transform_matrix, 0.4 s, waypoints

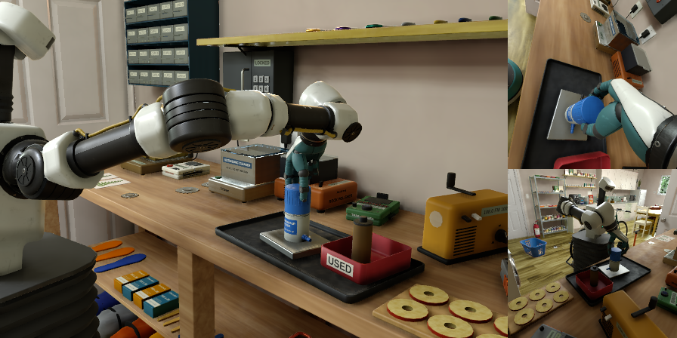R 457 -475 1031, -8 -7 -99, 67 73 -11, 51, tips 14 14 124, 24 80 126, 6 79 125, -10 43 56, -22 42 51. Base. Camera -410 -965 1307, 80 56 -22, 58 -82 1
matrix: -0.735 0.674 -0.079 0.457 0.678 0.731 -0.071 -0.475 0.010 -0.106 -0.994 1.031; gripper: 0.051; thumb: 0.014 0.014 0.124; index: 0.024 0.080 0.126; middle: 0.006 0.079 0.125; ring: -0.010 0.043 0.056; little: -0.022 0.042 0.051
base: 0.000 0.000 0.000

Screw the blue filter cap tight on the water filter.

matrix: -0.249 0.963 -0.104 0.458 0.969 0.247 -0.025 -0.476 0.002 -0.107 -0.994 1.031; gripper: 0.036; thumb: 0.017 0.029 0.122; index: 0.023 0.071 0.124; middle: 0.006 0.070 0.123; ring: -0.011 0.043 0.056
